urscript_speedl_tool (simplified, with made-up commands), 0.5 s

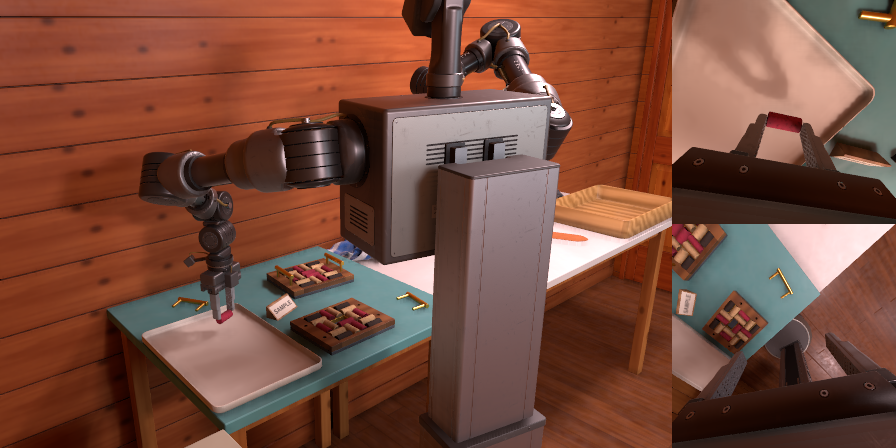R 219 414 1463, 0 100 0, 99 0 17, 110. L -306 695 1384, 0 100 0, 45 0 89, 48. Base. Camera 766, 0 32 95, 100 1 0

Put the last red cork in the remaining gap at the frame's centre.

right: speedl(in_tool([0.000, 0.000, 0.000, 0.00, 0.00, 0.00]), a=5)
right: rq_move(0)
left: speedl(in_tool([-0.203, 0.132, -0.025, -0.01, 0.00, 0.36]), a=5)
left: rq_move(170)
set_base([0.000, 0.000, 0.000])
